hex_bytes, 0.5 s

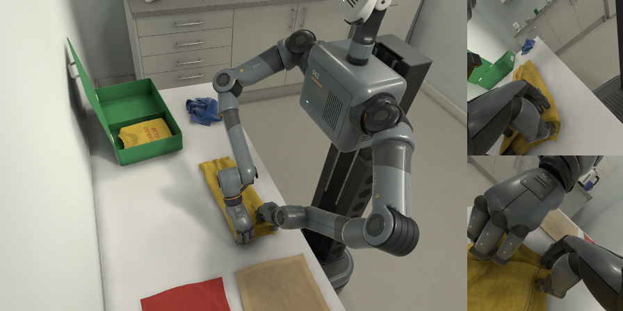R 86 1088 709, -1 100 3, 44 3 -90, 29, tips 17 24 123, 26 69 125, 6 70 125, -15 70 121. L 188 1088 756, -2 100 3, 43 4 -90, 29, tips 17 -24 124, 26 -70 125, 6 -70 124, -15 -70 121. Base. Camera 1106, 4 70 71, 100 -5 0

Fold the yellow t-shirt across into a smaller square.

800800800800800800FFF83099C78F7F370C7CF80078C7DB8137AC800800800800800800800FFF82468579A7EA8E17C98008737DB807850801800800800
